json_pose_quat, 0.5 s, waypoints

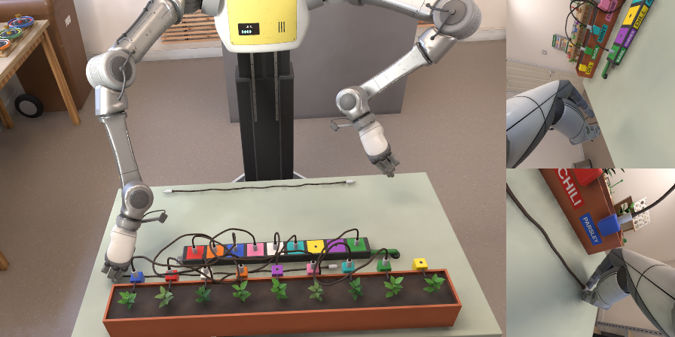R 755 -441 16, 1 -48 -88, 100 0 1, 0, tips 17 38 135, 18 61 135, 7 48 68, -11 47 60. L 513 347 135, 0 58 -82, -100 0 0, 9, tips 16 -33 134, 17 -68 136, 7 -48 80, -11 -44 71. Base. Camera 1483 -13 995, -76 -3 -65, 1 100 -6
{"right": {"position": [0.755, -0.441, 0.016], "rotation": [0.178, 0.686, 0.684, -0.174], "gripper": 0.000, "thumb": [0.017, 0.038, 0.135], "index": [0.018, 0.061, 0.135], "middle": [0.007, 0.048, 0.068], "ring": [-0.011, 0.047, 0.060]}, "left": {"position": [0.513, 0.347, 0.135], "rotation": [0.213, -0.675, 0.673, 0.214], "gripper": 0.009, "thumb": [0.016, -0.033, 0.134], "index": [0.017, -0.068, 0.136], "middle": [0.007, -0.048, 0.080], "ring": [-0.011, -0.044, 0.071]}, "base": [0.000, 0.000, 0.000]}

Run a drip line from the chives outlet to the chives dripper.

{"right": {"position": [0.749, -0.458, 0.009], "rotation": [0.273, 0.653, 0.650, -0.275], "thumb": [0.017, 0.051, 0.131], "index": [0.019, 0.049, 0.131], "middle": [0.007, 0.048, 0.069], "ring": [-0.011, 0.046, 0.060]}, "left": {"position": [0.514, 0.347, 0.135], "rotation": [0.214, -0.675, 0.673, 0.215], "middle": [0.007, -0.047, 0.080], "ring": [-0.011, -0.043, 0.071]}}
